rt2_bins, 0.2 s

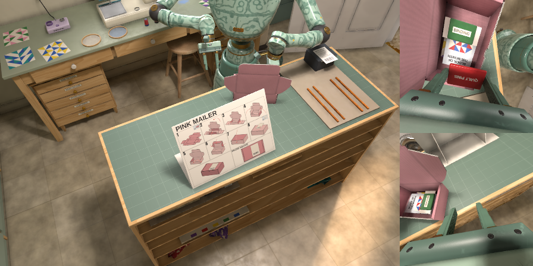R 481 -72 130, 61 27 -74, 40 -92 -1, 45. L 449 210 106, 0 -8 -100, -98 -20 1, 79. Base. Camera 1644 225 1220, -56 -18 -81, -26 96 -4

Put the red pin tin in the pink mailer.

0 128 128 128 128 128 128 151 139 113 128 141 129 124 80 128 128 128
